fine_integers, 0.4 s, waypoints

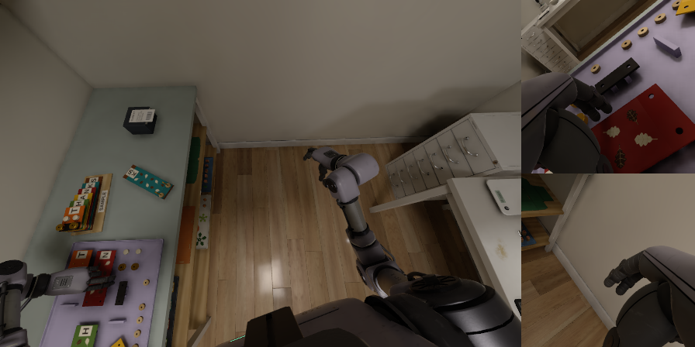R 410 -300 146, 0 0 -100, 99 15 0, 88, tips 15 -4 125, 25 98 125, 5 99 125, -11 40 66, -27 37 59. L 258 612 27, -1 -1 -100, 26 97 -1, 89, tips 15 5 125, 25 -98 125, 5 -99 125, -11 -40 66, -27 -38 59. Base. Head -17 69. Camera 213 -16 784, 35 -11 -93, -29 -96 0
40993,-30007,14638,-20458,-23816,33,8772,1490,-440,12486,2520,9812,12546,500,9851,12506,-1134,4045,6609,-2701,3739,5908,25841,61234,2703,-4099,-31061,136,8896,1509,520,12454,2522,-9834,12546,500,-9917,12531,-1134,-4037,6564,-2705,-3763,5929,0,0,0,-2988,12014

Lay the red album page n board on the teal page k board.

40987,-30008,14639,-20458,-23816,35,8788,1506,-413,12499,2558,9761,12544,500,9867,12506,-1140,4044,6618,-2730,3732,5917,25846,61265,2733,-4096,-31062,133,5748,1516,-848,12508,2459,-8770,12594,500,-8740,12530,-1135,-4036,6469,-2706,-3763,5833,-2,2,0,-2963,12008
